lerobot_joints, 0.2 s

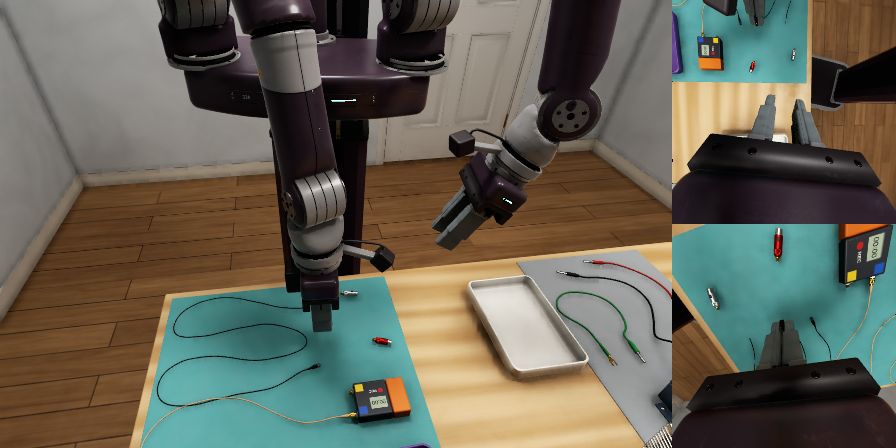R joints -34 61 15 84 1 17 115, 426 55 50, 4 3 -100, 99 13 4, 5. L joints 29 28 33 108 48 35 18, 341 235 164, 1 -49 -87, -100 -4 1, 26. Torso joints 812. Camera 820 98 552, -78 -4 -62, -6 100 0
{"right_j1.pos": -33.5, "right_j2.pos": 60.6, "right_j3.pos": 15.1, "right_j4.pos": 84.1, "right_j5.pos": 0.7, "right_j6.pos": 17.4, "right_j7.pos": 115.3, "right_grip.pos": 6, "left_j1.pos": 29.0, "left_j2.pos": 27.8, "left_j3.pos": 33.5, "left_j4.pos": 107.6, "left_j5.pos": 48.1, "left_j6.pos": 35.3, "left_j7.pos": 17.9, "left_grip.pos": 28, "t1.pos": 812.0}

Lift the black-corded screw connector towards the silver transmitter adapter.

{"right_j1.pos": -31.9, "right_j2.pos": 47.8, "right_j3.pos": 19.8, "right_j4.pos": 96.0, "right_j5.pos": -2.7, "right_j6.pos": 3.0, "right_j7.pos": 120.2, "right_grip.pos": 0, "left_j1.pos": 29.0, "left_j2.pos": 27.7, "left_j3.pos": 33.5, "left_j4.pos": 107.7, "left_j5.pos": 48.2, "left_j6.pos": 35.3, "left_j7.pos": 17.9, "left_grip.pos": 28, "t1.pos": 811.9}
